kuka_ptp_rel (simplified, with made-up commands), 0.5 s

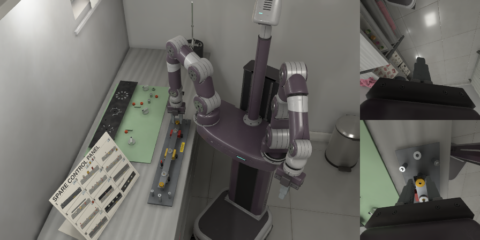R joints 100 17 42 121 -28 0 -102, 20 -416 892, 0 1 -100, -50 87 1, 32. L joints 38 -4 -5 138 12 42 -47, 287 331 1143, 22 0 -98, 0 100 0, 0. Torso joints 760. Base. Camera 1127 557 2309, -55 -47 -69, -63 78 -3

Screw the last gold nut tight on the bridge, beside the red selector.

R: PTP_REL {A1 -0.14, A2 -1.52, A3 1.81, A4 -0.67, A5 -13.31, A6 0.15, A7 -11.84}
R: GRIP(17.4)
L: PTP_REL {A1 0.09, A2 0.10, A3 0.02, A4 -0.06, A5 0.05, A6 -0.01, A7 -0.13}
